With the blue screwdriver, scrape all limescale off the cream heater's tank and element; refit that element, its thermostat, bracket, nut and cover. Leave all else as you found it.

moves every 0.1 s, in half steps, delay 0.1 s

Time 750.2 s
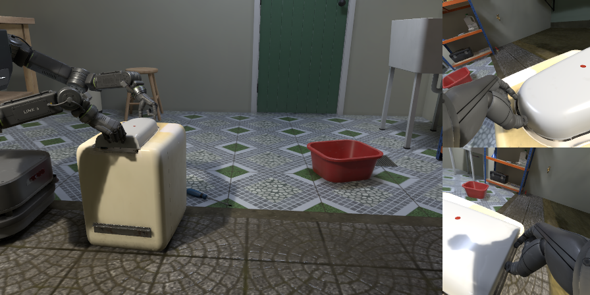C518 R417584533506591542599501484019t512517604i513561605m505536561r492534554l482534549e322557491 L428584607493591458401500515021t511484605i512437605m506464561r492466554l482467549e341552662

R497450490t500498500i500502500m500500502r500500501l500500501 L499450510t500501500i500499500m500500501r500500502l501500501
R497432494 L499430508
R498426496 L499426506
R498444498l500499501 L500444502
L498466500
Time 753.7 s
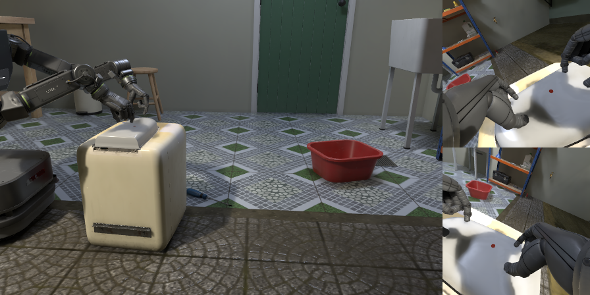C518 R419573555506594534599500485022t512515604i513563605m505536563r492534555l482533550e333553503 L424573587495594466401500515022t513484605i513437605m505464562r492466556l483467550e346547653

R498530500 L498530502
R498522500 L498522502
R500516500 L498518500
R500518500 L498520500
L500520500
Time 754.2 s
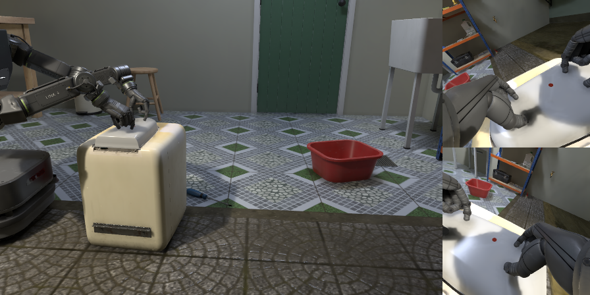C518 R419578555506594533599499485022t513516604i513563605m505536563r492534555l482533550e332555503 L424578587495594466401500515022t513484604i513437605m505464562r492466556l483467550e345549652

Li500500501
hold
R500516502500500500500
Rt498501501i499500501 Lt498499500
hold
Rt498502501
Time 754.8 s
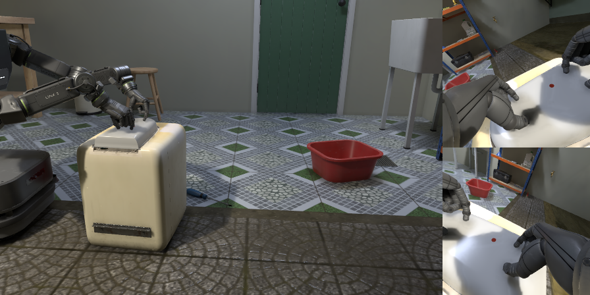C518 R419578555505594534599500485023t513514604i513562605m505536563r492534555l482533550e332555503 L424578588495594466401501515023t513486604i513439605m506464562r492466556l483467550e345549652

Lt498497500i499497500
Rt498502500 Li499496500
Rt498503500i500502500
R500514500 L498516498t498496500
R500498500 L500500498i499496501
R500480500 L500482498
R502462502t497503500 L500464498t498496500i500496501
R500446502 L498448498i500495500
R498452502t501500500 L496452500t501501500i501500500
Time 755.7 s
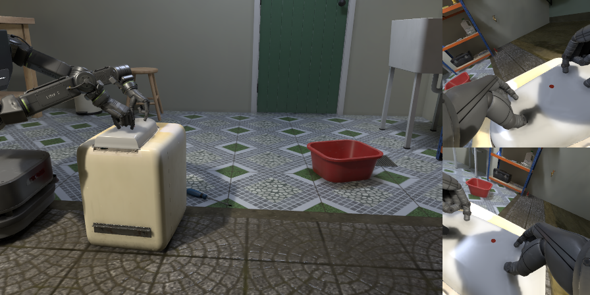C518 R420577555505594534599500485021t512517605i513564606m505536563r492534555l482533550e332554503 L425577587494594466401500515021t512483604i512435606m506464562r492466556l483467550e345548652

Rt502498500i500499500 Li500502499
R498488500
R498494500 Lt501501500i500502500
hold
hold
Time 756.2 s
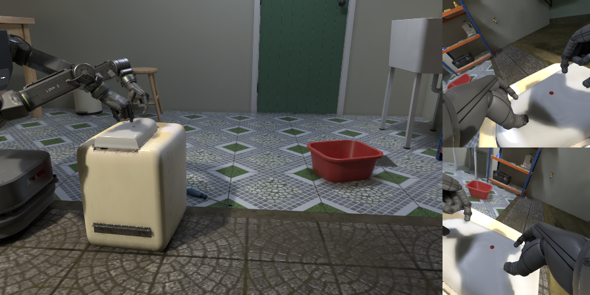C518 R419571555506594534599500485022t513516605i513563606m505536563r492534555l482533550e333552503 L424571587495594466401500515021t512484604i512436605m506464562r492466556l483467550e346546653

hold
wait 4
R494498469502500498500 L503498529498500500500
R489498436506500499500 L507498559494500501500
R484498410510500499500 L510496584492500501500
R481500399510500499500 L511496594490500501500
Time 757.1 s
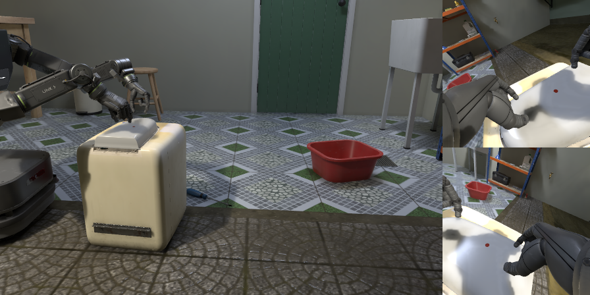C518 R419571550506593535599499485022t513515605i513563606m505536563r492534555l482533550e332552500 L425571592494593465401500515021t513484605i513437606m506464562r492466556l483467550e345547655

R480500395510500499500 L513496596490500501500
R481504399510500499500e453494438 L512504592490500501500e484498551
R486534428508500499500 L508536567
R492568461 L504566539
R496574485 L500574514
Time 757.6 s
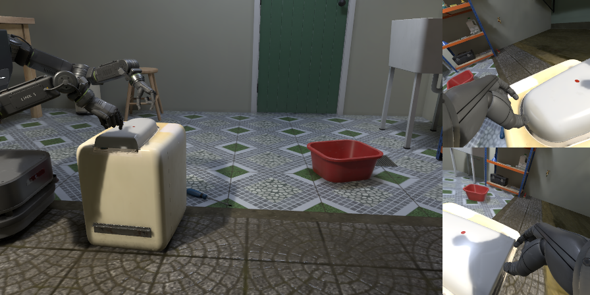C518 R415573532507591541599500485022t513515605i513563606m505536563r492534555l482533550e323552488 L427573608494591459401500515021t513484605i513437606m506464562r492466556l483467550e342547665

R498562498 L500562504
R498546500 L498544500
R500534502 L498534498
R499524508 L497524494500500500500
R501512512 L497512488
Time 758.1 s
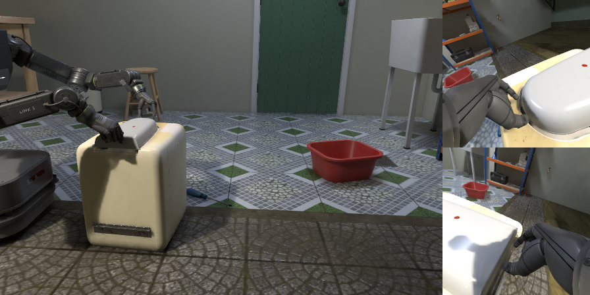C518 R415584531507591542599500485022t513515605i513563606m505536563r492534555l482533550e320556489 L427584609494591459401500515021t513484605i513437606m506464562r492466556l483467550e340552664

R502504516 L496504483
R502500516 L496500483
R500498514 L497500488
hold
hold
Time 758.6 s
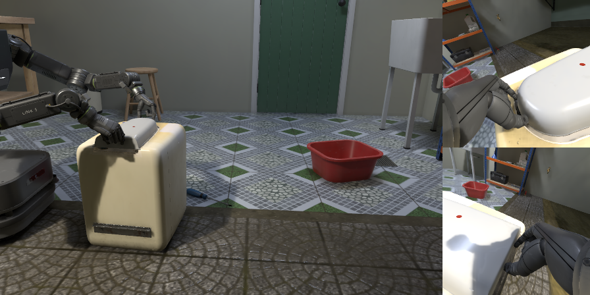C518 R416585533507591542599500485022t511515605i512563606m505536563r492534555l482533550e320557490 L427585607494591459401500515022t512484604i512437605m506464562r492466556l483467550e340552663

Lt501500500i501500500
Rt502500499i501500499
Ri502500499
Rt503500500
Ri502499500 Lt502500500i502500500
hold
Rt504500500
Ri502499501
hold
Rt505500500i503498501 L496498496t502500500
R499496506 L496496496
Li502500500
hold
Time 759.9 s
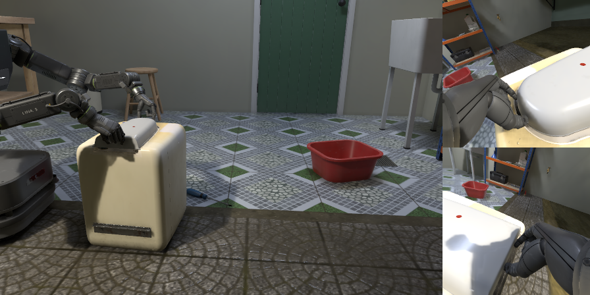C518 R416585533507591541599500484022t512515604i513563606m505536563r492534555l482533550e320557490 L427585607494591459401500515022t512485604i512437605m506464562r492466556l483467550e340552663

Lt503500500
Ri502499500
Rt505501501 Lt503500501
Li502501501
hold
hold
Lt503500500i502501500
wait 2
R500498504 L498498496
R498500502 L498500500
R497500494i502499499 L499500508
R496494485t505500499 L500494514t503500499
R496466481 L502466520t502500499i501502500
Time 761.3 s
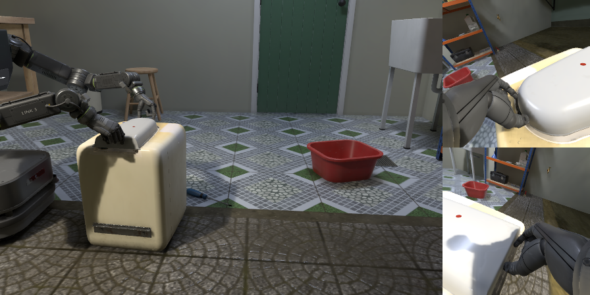C518 R416585533506591542599500485021t514516605i514562605m505536563r492534555l482533550e320557490 L427585607494591459401500515022t514484605i514436606m506464562r492466556l483467550e340552663

R497432477t502500499i499501500 L501432522t499500500i499501500
R495404477t497500500i498501501 L503404523i498500500
R495390477t496500501 L503390525t497500501
R494386479t496500500 L501386522t498500500
R494384479t498500500e518450482 L501384522
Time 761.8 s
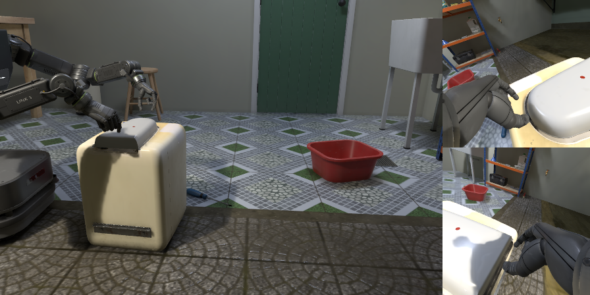C518 R415571529507591542599500485022t514516605i513563606m505536563r492534555l482533550e321553487 L428571612494591459401500515022t513485605i513437606m506464562r492466556l483467550e341548666

R494384479e519436476 L501384522
R494390479e515426472 L502390520
R496418483e511440477 L500420514
L499452508
hold
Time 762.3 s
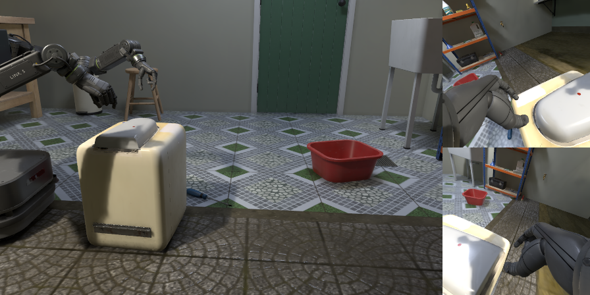C518 R414551525507591542599500485022t513516604i513563606m505536563r492534555l482533550e324541482 L428551615494591459401500515022t512485605i513437606m506464562r492466556l483467550e344539668

hold
hold
hold
hold
hold
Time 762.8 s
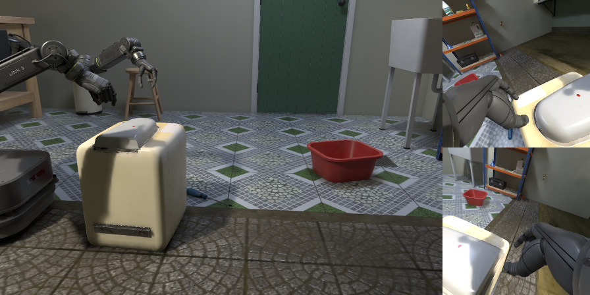C518 R414550525507591542599500485022t513516604i513563606m505536563r492534555l482533550e324539481 L428550615494591459401500515022t512485605i513437606m506464562r492466556l483467550e345537668

hold
hold
hold
hold
hold
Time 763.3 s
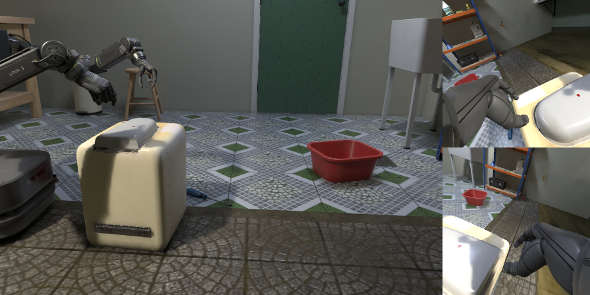C518 R414550525507591542599500485022t513516604i513563606m505536563r492534555l482533550e324539481 L428550615494591459401500515022t512485605i513437606m506464562r492466556l483467550e345537668

done
